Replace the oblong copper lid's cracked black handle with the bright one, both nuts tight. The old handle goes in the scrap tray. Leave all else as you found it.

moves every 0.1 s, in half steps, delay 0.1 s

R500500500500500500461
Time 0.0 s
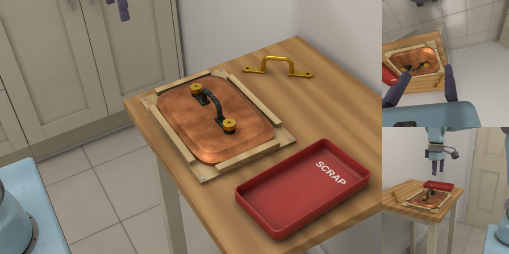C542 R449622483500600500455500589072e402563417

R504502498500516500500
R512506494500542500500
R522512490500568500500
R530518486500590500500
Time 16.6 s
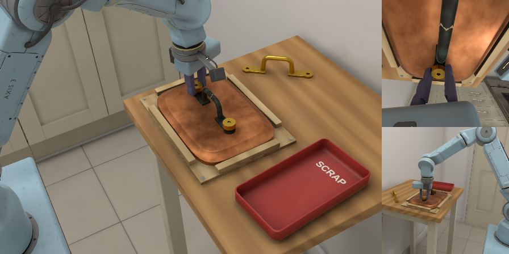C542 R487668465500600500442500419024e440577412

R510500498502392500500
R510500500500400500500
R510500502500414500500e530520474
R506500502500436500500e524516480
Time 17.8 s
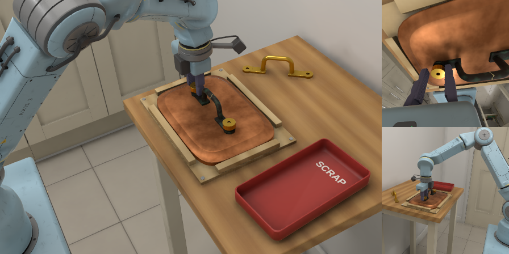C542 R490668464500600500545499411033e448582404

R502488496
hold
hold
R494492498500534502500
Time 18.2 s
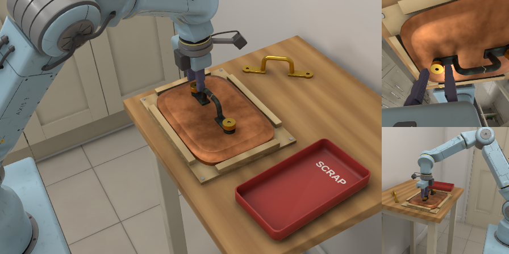C542 R490665463500600500545500411033e447581403

R490484498500570502500
R486484500500592500500
R486492500500602500500
R486498502500604500500
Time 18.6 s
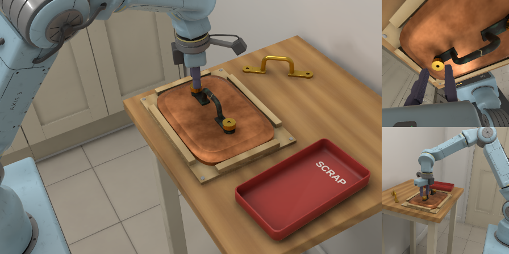C542 R489662463500600500503500400033e443578405

R486500506500604500500
R486500510500604500500
R490500510500602500500
R492500512498602500500
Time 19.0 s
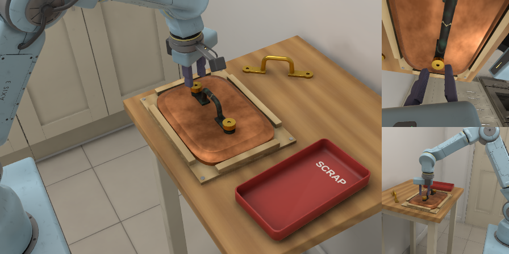C542 R486662464500600500431500428033e437575411

R494500514498602500500
R496500514500604500500
R502500514500606500500
R504500514500606500500
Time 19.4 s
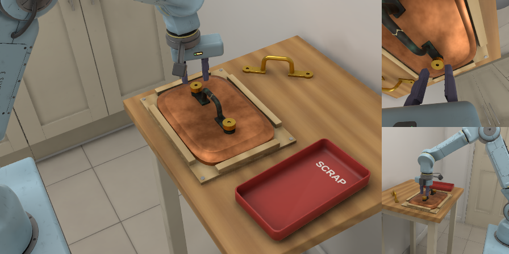C542 R484662467500600500400500497033e433574416

R506500514500606500500
R508500512500606500500
R510500512498608500500e498504522
R512500508498608500500
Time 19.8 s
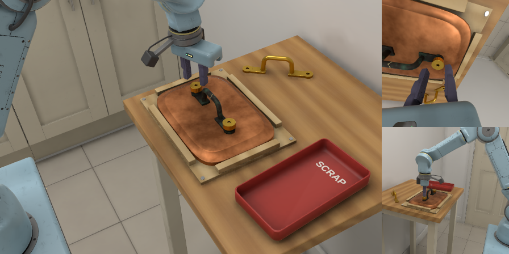C542 R486662470500600501429499570033e431574422

R514500504500610500500
R514502502500612500500
R516502498500614500500
R516500496500614500500
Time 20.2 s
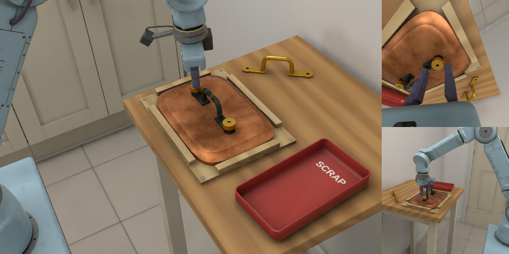C542 R488662471500600500504500600033e431575427

R514498492500612500500
R512500490500612500500
R510500488500612500500
R506500486500612500500
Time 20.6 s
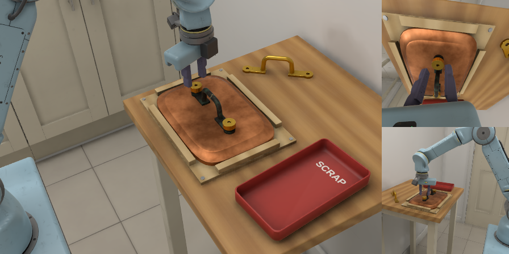C542 R491662470500600500578500563033e429575432

R502500484500612498500
R500500484500614498500
R498500484500614500500e486500512
R494500486500612500500e486500512
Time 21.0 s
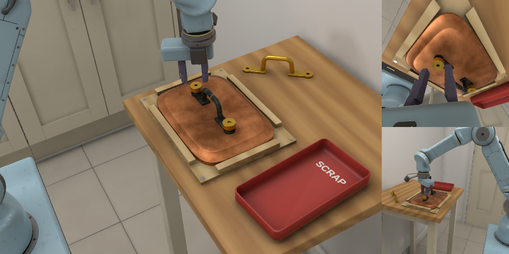C542 R492662467500600500598500482033e426575436

R490502488500614500500
R488504490500610500500
R490506492500598498500
R488506494500580498500e478504530
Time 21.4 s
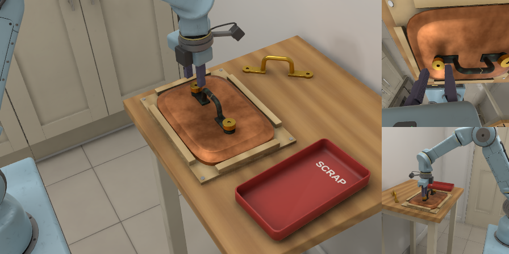C542 R490662464500600500552500414033e422576440

R492504498500546500500e484506526
R498502500500516500500
hold
hold
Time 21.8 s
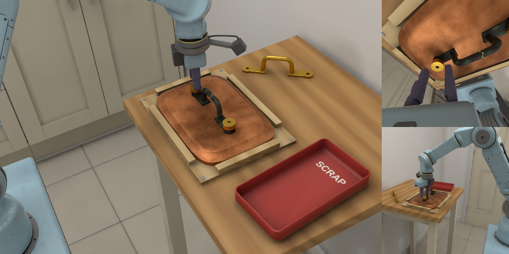C542 R489663463500600500515500401033e419576445

R500514500e502506514
R500526502e502514526
R498524506e500514526
R498516506500500500482e498512520
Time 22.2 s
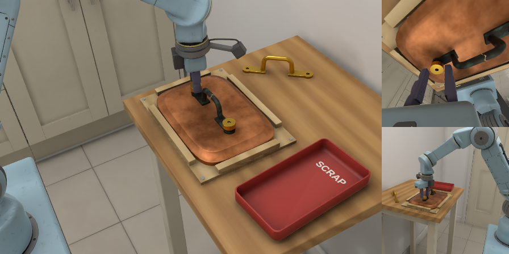C542 R489666463500600500515500401033e419578447

hold
hold
R500500500
hold
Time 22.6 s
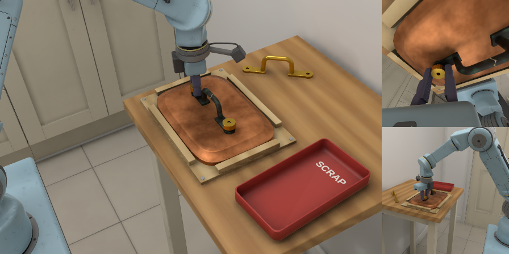C542 R489668464500600500515500401024e419579450

hold
R502500500500494500500
R504500502500466500500
R508500504500434500500
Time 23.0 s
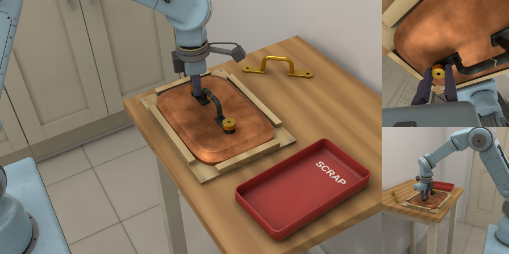C542 R489668464500600500517500401023e419579450

R510500506500410500500
R510500508500396500500
R508500510500386502500
R506500512500384502500
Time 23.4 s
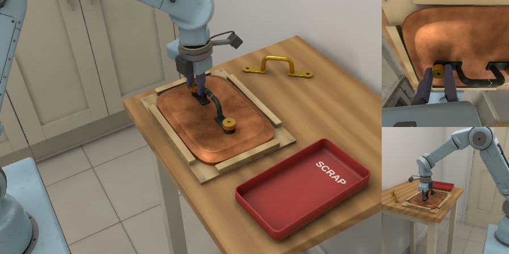C542 R490668465500600500571500430023e422578445

R504500514500386500500
R502502514500386500500
R498502514500386502500
R496502514500388500500
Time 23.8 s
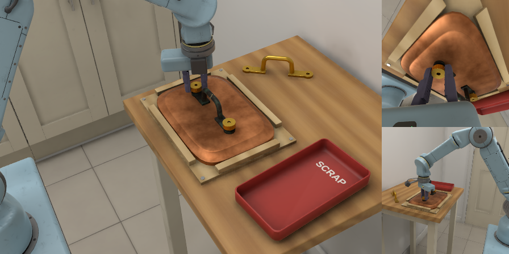C542 R491668467500600500600500510023e427577439

R492502512500388500500
R490502510500386502500
R488502508500386500500
R488502506500386500500
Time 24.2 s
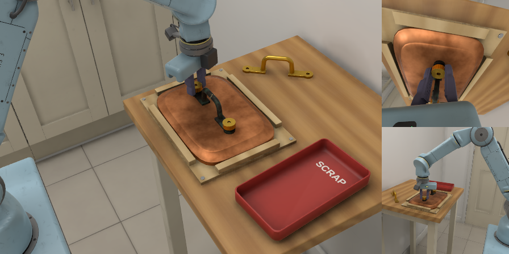C542 R490668470500600500558500581023e429577434

R486502504498386502500
R486502502500386500500
R486502498500386500500
R488502496500388500500
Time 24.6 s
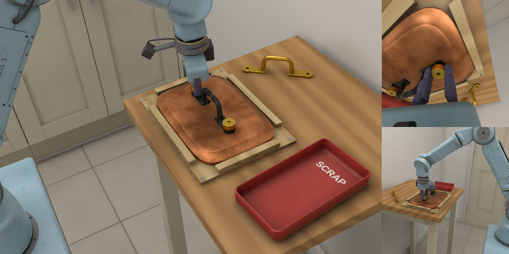C542 R488668470500600500475500597023e431576429

R488500494500388500500
R490500492500390500500
R494500490500394500500
R496500490500392500500
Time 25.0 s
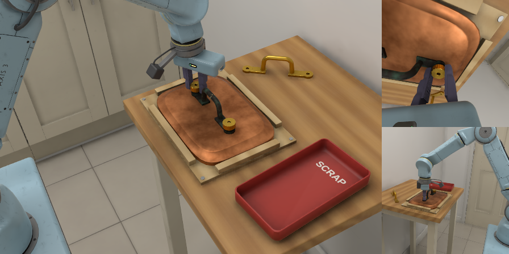C542 R486668469500600500412500547023e433575423

R498500488500390500500
R500500488500392500500
R502500490500394500500
R506500490500392500500
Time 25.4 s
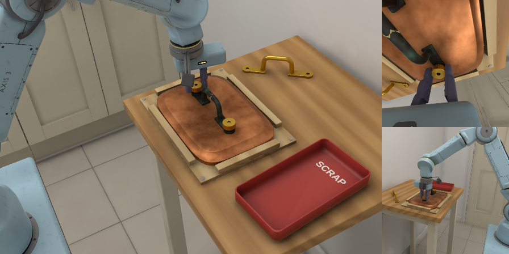C542 R486668466500600500406500467023e436575417

R508500492500392500500
R508500494500392500500e526512470
R510500496500392500500e528514470
R512500498500390500500
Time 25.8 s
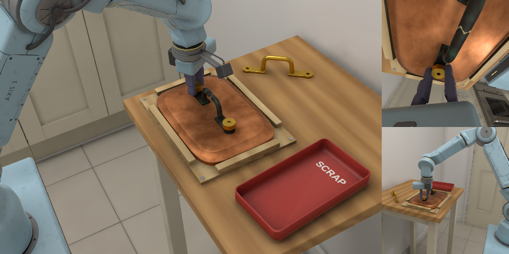C542 R487668465500600500459500409023e441577411

R510500500500398500500
R510500502500412500500
R506500502502438500500
R504500502502470500500
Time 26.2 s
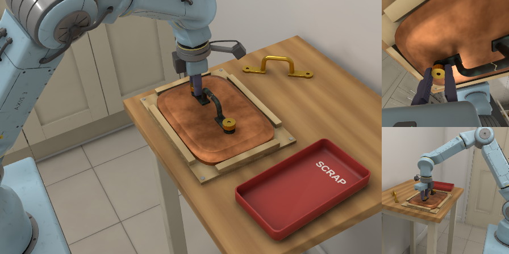C542 R489668464500600499533500406023e446581406

R502500502500492500510
R500500502500500500509
hold
hold
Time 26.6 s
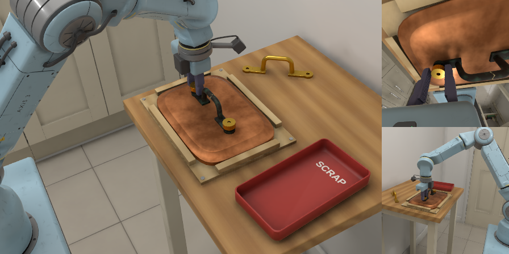C542 R490668464500600499546500411033e447581406

R500494500
R502482496
R502478494
R502488496
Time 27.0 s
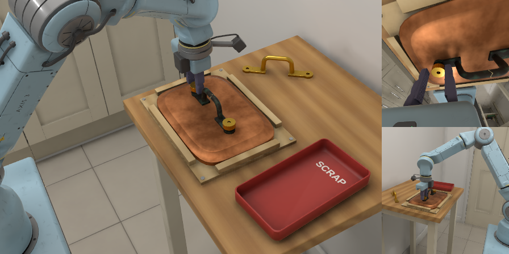C542 R490666464500600500545500411033e446581405

hold
R500500500
hold
R498496498500516500500
